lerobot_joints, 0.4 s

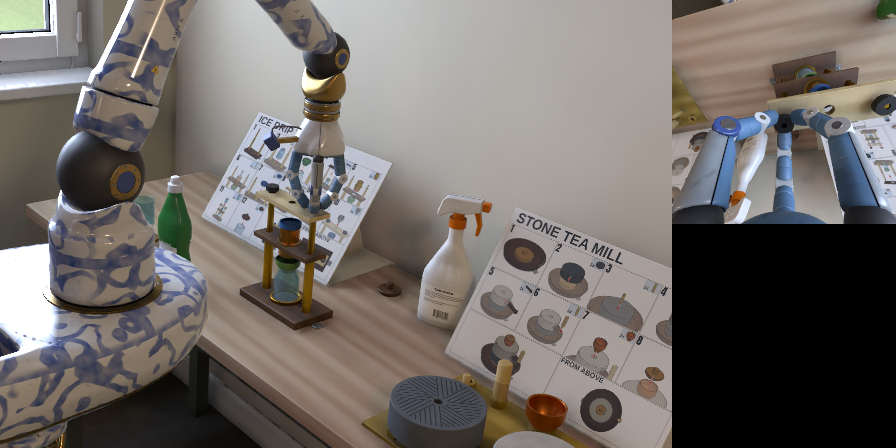R joints -7 20 -3 112 1 49 -44, 470 34 922, 0 0 -100, 66 75 -1, 17, tips 0 -16 146, 14 8 146, -15 9 146. Torso joints 495. Base. Camera -457 -982 1441, 64 67 -37, 74 -67 8
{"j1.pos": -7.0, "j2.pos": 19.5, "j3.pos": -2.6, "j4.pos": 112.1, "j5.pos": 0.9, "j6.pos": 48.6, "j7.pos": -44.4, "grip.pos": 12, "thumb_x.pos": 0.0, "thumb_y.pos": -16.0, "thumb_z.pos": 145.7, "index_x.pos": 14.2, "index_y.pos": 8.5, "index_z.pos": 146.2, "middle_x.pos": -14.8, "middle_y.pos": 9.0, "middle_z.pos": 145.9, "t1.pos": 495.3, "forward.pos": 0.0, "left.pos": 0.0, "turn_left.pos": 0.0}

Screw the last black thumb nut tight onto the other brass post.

{"j1.pos": -14.8, "j2.pos": 19.9, "j3.pos": -11.7, "j4.pos": 112.2, "j5.pos": 4.9, "j6.pos": 48.6, "j7.pos": 1.2, "grip.pos": 2, "thumb_x.pos": 0.0, "thumb_y.pos": -8.0, "thumb_z.pos": 142.7, "index_x.pos": 2.9, "index_y.pos": 3.3, "index_z.pos": 141.0, "middle_x.pos": -5.9, "middle_y.pos": 1.9, "middle_z.pos": 140.9, "t1.pos": 495.2, "forward.pos": 0.0, "left.pos": 0.0, "turn_left.pos": 0.0}
